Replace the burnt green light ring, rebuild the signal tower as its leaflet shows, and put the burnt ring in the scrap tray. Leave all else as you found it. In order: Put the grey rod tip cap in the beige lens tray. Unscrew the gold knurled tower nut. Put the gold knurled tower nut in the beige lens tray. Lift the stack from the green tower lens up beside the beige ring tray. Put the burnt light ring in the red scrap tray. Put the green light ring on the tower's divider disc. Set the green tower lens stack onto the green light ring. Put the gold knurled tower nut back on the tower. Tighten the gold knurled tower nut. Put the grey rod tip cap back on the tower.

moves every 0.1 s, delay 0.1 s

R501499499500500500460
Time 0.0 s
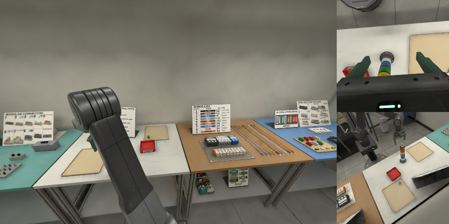C526 R397635384500600500401500489110e447533319

R502495501500500500460
R503489504500500500460
R504479507500500500460
R504469510500500500460
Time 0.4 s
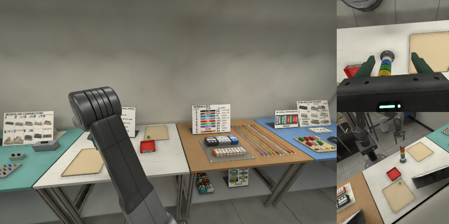C526 R398632385500600500401500489076e448533319

R505462514500500500475
R506459517
R508460523
R510465530
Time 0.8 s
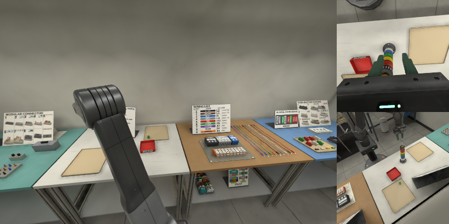C526 R399618391500600500401500489044e451532319

R510475534
R511485534
R510492528
R507496519
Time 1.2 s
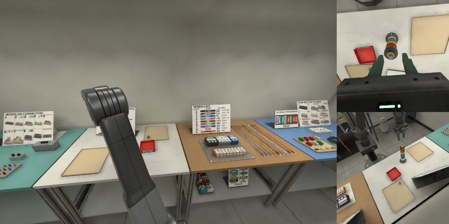C526 R403606405500600500401500489044e451536327

R504498510
hold
hold
hold
hold
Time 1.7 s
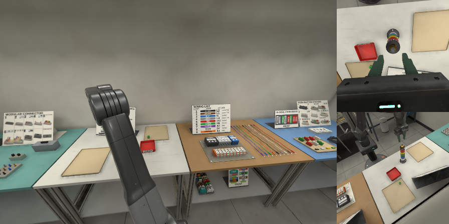C526 R405606411500600500401500489044e450538331

hold
R502498499
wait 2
R501500499500500501490
R501503502
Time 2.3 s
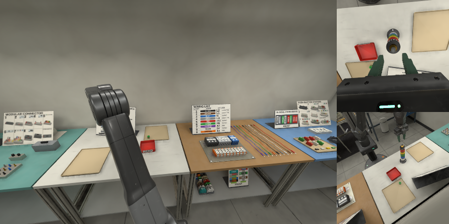C526 R405605411500600500401500489044e450538330

R501507505
R500515501
R501522496
R502523495501500500500
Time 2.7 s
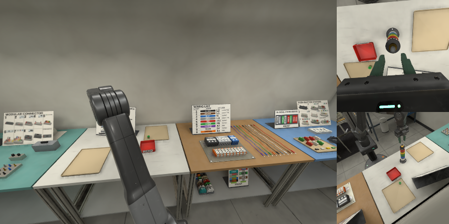C526 R405608413499600500401499489038e449539332

R502521497
R501516499
R501510499
R501504499
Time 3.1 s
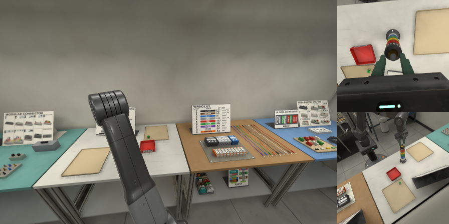C526 R405619411500600500401500489034e449539332

hold
hold
R501499499500500500466
hold
hold
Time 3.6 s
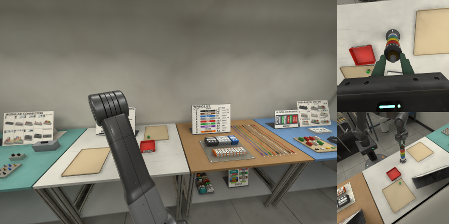C526 R405620411500600500401500489034e449539332

hold
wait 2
R502497499
R502493499
R502488499
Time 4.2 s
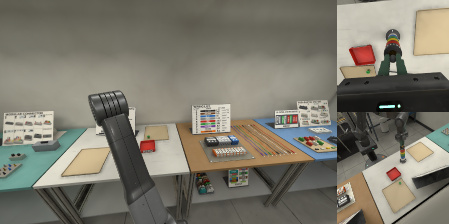C526 R405620411500600500401500489014e449539332

R502486499
R501490499
hold
hold
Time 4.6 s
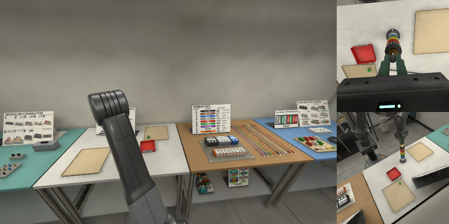C526 R405616411500600500401500489014e449539332

hold
R495498497500503500500
R489496493500506500500
R480499488500510500500
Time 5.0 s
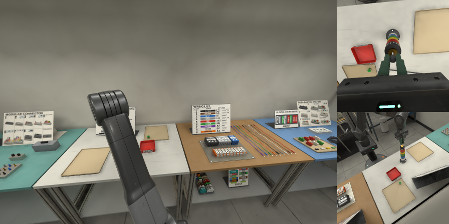C526 R404615411500600500400500491014e449539331

R472504485500514501500
R468512484500516501500
R468519484500517500500
R471525484500518500500
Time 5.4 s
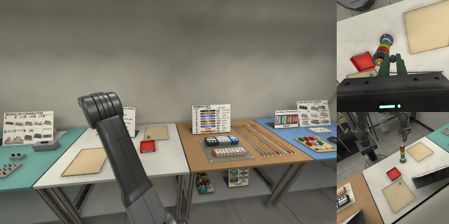C526 R393617405500600500401500510014e444541330

R473528485500518501500
R476530487500517501500
R478532488500517500500
R480534489500518500500
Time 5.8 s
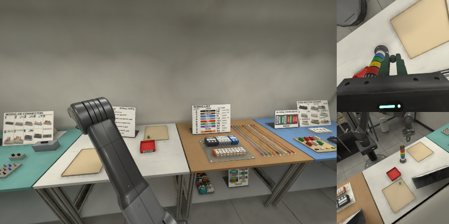C526 R380630399500600500407500536014e436545330

R481535489501518501500
R483536490501518501500
R484537491500517500500
R486537492500517500500
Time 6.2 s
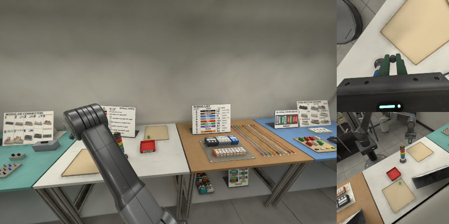C526 R371646395500600500420500561014e428552330

R487538492500518501500
R488538493500518501500
R490539494500517500500
R492535495500515500500
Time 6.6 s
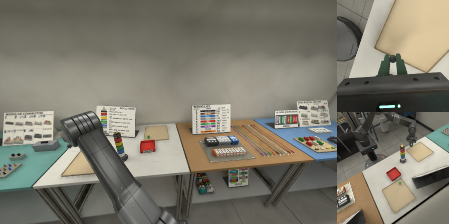C526 R365663392500600500440500580014e420560332

R495531496500512501500
R498526498501507501500
R501523499
R501516499
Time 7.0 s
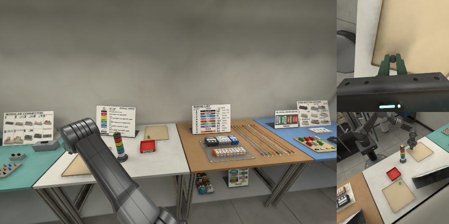C526 R362678391500600500455500589014e415568334

R501509499500500500520
R501503499
hold
hold
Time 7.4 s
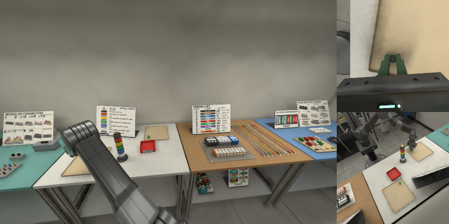C526 R362683391500600500455500589014e414570335

R501499500
hold
hold
hold
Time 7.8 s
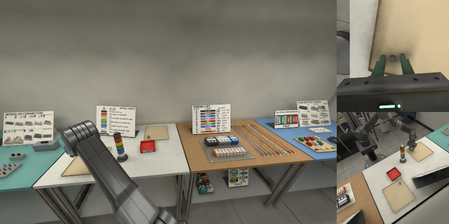C526 R362683391500600500455500589034e414570335

R501491499
R501482499500501500500
R503471500500505500500
R506464502500510500506
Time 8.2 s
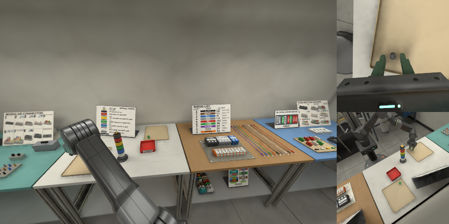C526 R362678391500600500457500590034e415568335

R510458504500514500500
R513455505500517500500
R516454506500518500500
R517455507500518500500
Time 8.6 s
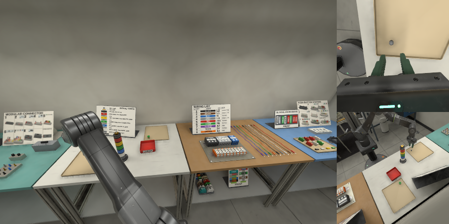C526 R366662393500600500475500597034e421559332

R518456508500518500500
R519456508500518500500
R521457508500518500500
R522457509500517500500
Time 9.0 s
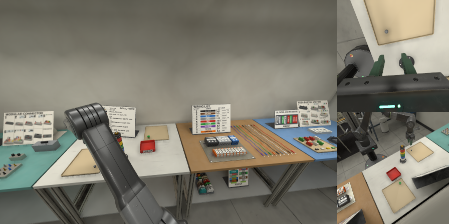C526 R375641397499600500506500600040e430550330

R523459510500517500500
R525460511500518500500
R528463512500518499500
R531466514500518499500
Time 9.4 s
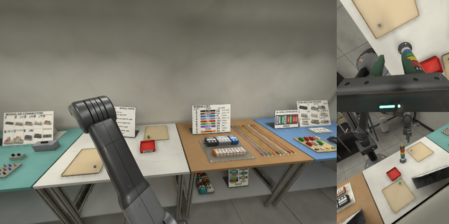C526 R385623401499600500532500595040e438543329

R535473516500517500500
R538481516500517500500
R534496515500516500500
R527509512500513500500
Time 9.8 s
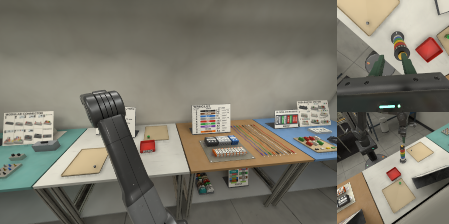C526 R400613409499600500556500583040e446539330

R516519507500508500500
R507522501500504500500
R502519499500502500500
R501513499
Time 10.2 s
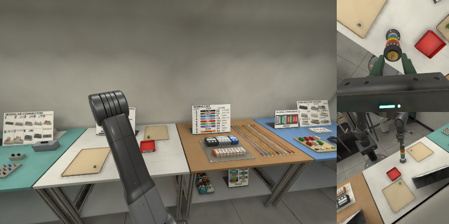C526 R405622411500600500565500576040e449539332

hold
R501501499
hold
R501499499500500500460
R501499499
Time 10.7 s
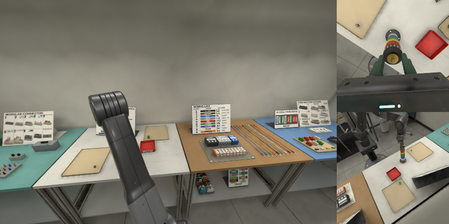C526 R405624411500600500565500576040e448540333

hold
hold
hold
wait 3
R501499499500486500500
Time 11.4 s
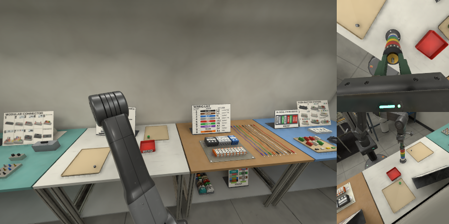C526 R405624411500600500565500576025e448540333

R501499499500470500500
R501499499500457500500
R501499499500449500500
R501499499500446500500
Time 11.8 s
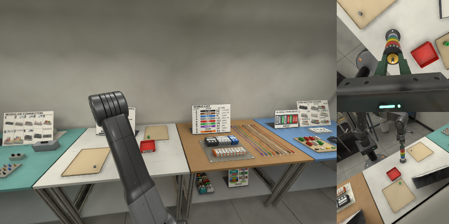C526 R405624411500600500531500595025e448540333

R501499499500446500500
R501499499500445501500
R501499498500445501500
R501499498500445500500
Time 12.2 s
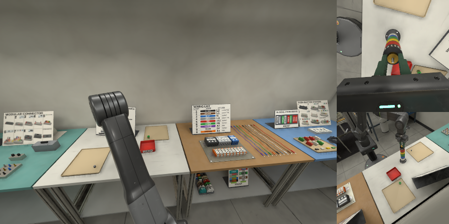C526 R405624411500600500451500587025e448540333

R501499498500445500500
R501499498500445500500
R501499498500445500500
R501499498500446500500
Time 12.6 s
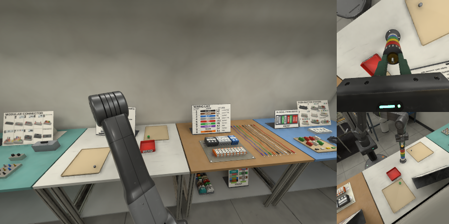C526 R405624411500600500402500522025e448540333

R502499498500446500500
R502499498500445500500
R502499498500445500500
R502499498500445500500
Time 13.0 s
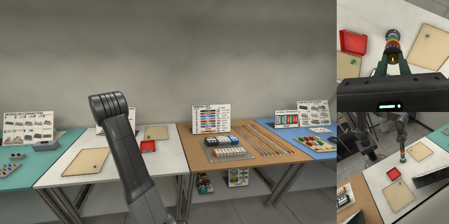C526 R405624411500600500412500452025e448540333

R502499498500445500500
R502499498500445500500
R502499498500445500500
R502499498500446500500
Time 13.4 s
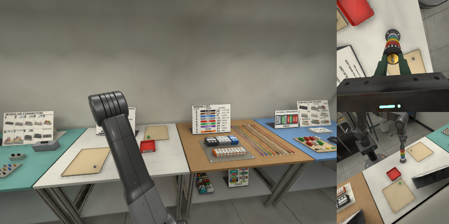C526 R405624411500600500488500401025e448540333

R502499499500446500500
R502499499500445500500
R502499499500445500500
R502499499500445500500
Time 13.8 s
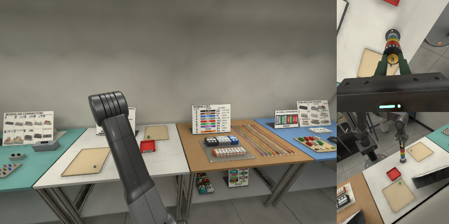C526 R405624411500600500565500424025e448540333

R502499499500445500500
R502499499500445500500
R502499499500447500500
R502499499500454500500
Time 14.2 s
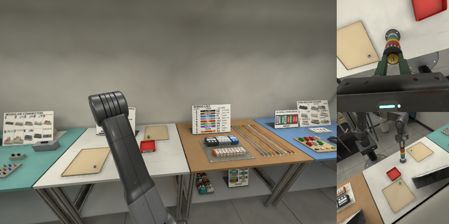C526 R405624411500600500600500498025e448540333

R501499499500465500500
R501499499500480500500
hold
hold
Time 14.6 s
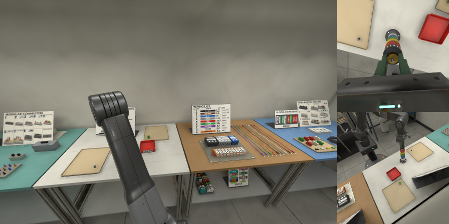C526 R405624411500600500588500548025e448540333

hold
R501499499500500500515
R501499499500500500511
hold
hold
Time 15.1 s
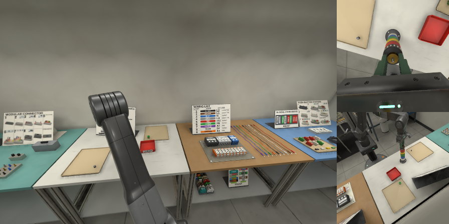C526 R405624411500600500587500549035e448540333

R502499499500508500500
R502499499500521500500
R501499499501535500500
R501499499501547500500
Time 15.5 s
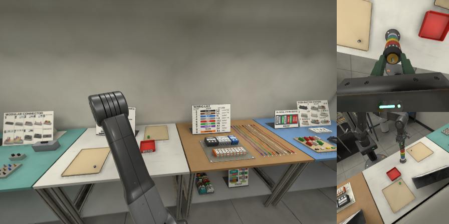C526 R405624411500600500593500536036e448540333

R501499499500553501500
R501499500500554501500
R501499500500555500500
R501499499500555500500
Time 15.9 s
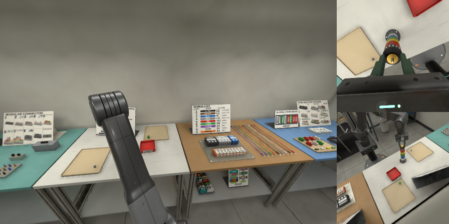C526 R405624411499600500592501461036e448540333

R501499499500554500500
R501499499500554500500
R501499499500555500500
R501499499500555500500
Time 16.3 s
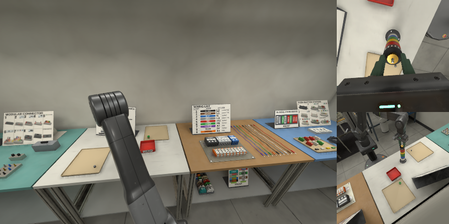C526 R405624411500600500533500406036e448540333

R501499499500555500500
R501499499500555500500
R502499499500555501500
R502499499500554501500
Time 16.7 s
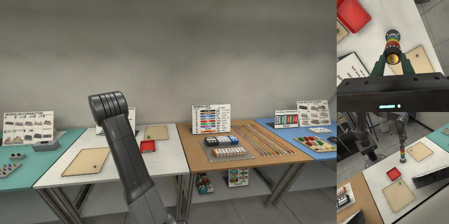C526 R405624411500600500452500412036e448540333

R501499499500554500500
R501499499500555500500
R501499499500555500500
R501499499500555500500
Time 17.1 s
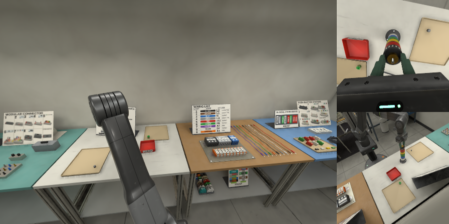C526 R405624411500600500403500476036e448540333

R501500499500555501500
R501499499500555501500
R502499499500554500500
R501499499500554500500
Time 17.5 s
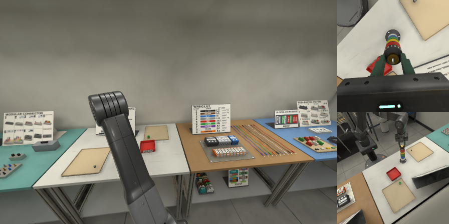C526 R405624411500600500412500547036e448540333

R501499499500555500500
R501499499500555500500
R501499499500555500500
R501499499500555501500
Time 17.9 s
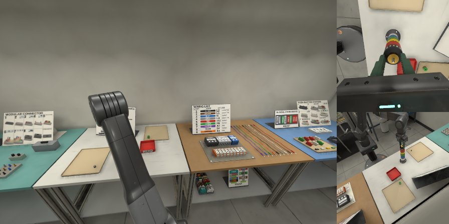C526 R405624411500600500486500599036e448540333

R501499499500550500500
R502499499500541500500
R501499499501527500500
R501499499501512500500
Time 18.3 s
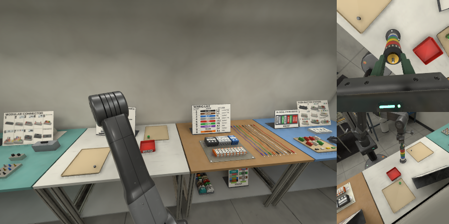C526 R405624411500600500557500582036e448540333

R501499499500503500500
hold
R501499500500500500464
hold
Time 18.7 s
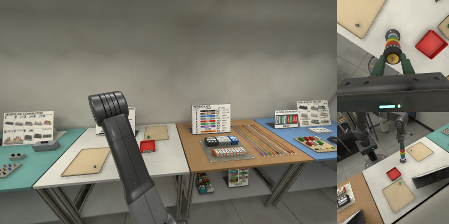C526 R405624411500600500565500576036e448540333

R501499499
hold
hold
hold
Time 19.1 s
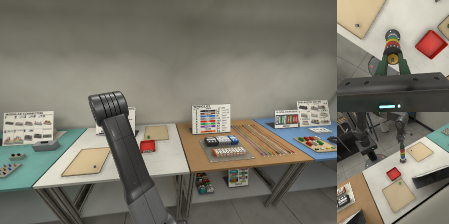C526 R405624411500600500565500576023e448540333

R501499499500492500500
R501499499500478500500
R501499499500465500500
R501499499500454500500
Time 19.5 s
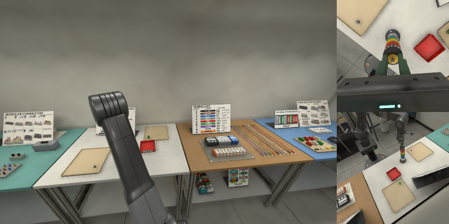C526 R405624411500600500553500585023e448540333

R501499499500447500500
R501499499500445500500
R501499499500445500500
R501499499500445500500
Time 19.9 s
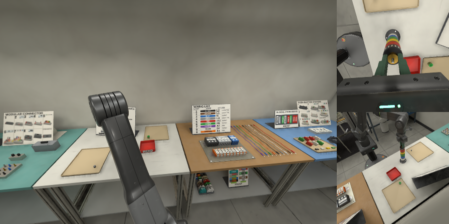C526 R405624411500600500490500600023e448540333

R501499499500446500500
R501499498500446500500
R501499498500445500500
R502499498500445500500
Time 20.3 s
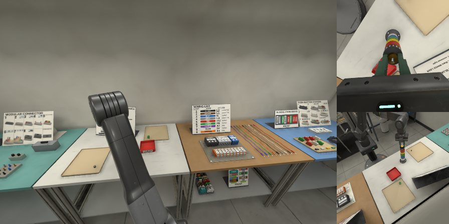C526 R405624411500600500420500560023e448540333

R502499498500445500500
R502499498500445500500
R502499498500445500500
R502499498500445500500
